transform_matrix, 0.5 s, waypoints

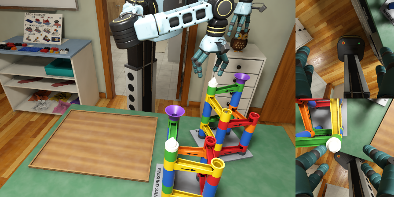R 459 -273 335, 1 0 -100, -64 -77 0, 59, tips 19 -38 131, 19 38 131, -19 38 131, -19 -38 131. L 424 103 395, 0 0 -100, 0 -100 0, 112, tips 19 66 131, 19 -66 131, -19 -66 131, -19 66 131. Base. Camera 714 -936 661, -53 65 -55, 77 64 1
right matrix: 0.772 -0.635 0.006 0.459 -0.635 -0.773 -0.005 -0.273 0.008 0.000 -1.000 0.335; gripper: 0.059; thumb: 0.019 -0.038 0.131; index: 0.019 0.038 0.131; middle: -0.019 0.038 0.131; ring: -0.019 -0.038 0.131
left matrix: 1.000 0.000 -0.004 0.424 0.000 -1.000 0.000 0.103 -0.004 0.000 -1.000 0.395; gripper: 0.112; thumb: 0.019 0.066 0.131; index: 0.019 -0.066 0.131; middle: -0.019 -0.066 0.131; ring: -0.019 0.066 0.131
base: 0.000 0.000 0.000

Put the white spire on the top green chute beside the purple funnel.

right matrix: 0.720 -0.694 0.003 0.360 -0.694 -0.720 -0.005 -0.332 0.006 0.002 -1.000 0.316; gripper: 0.060
left matrix: 1.000 0.000 -0.004 0.423 0.000 -1.000 0.000 0.102 -0.004 0.000 -1.000 0.395
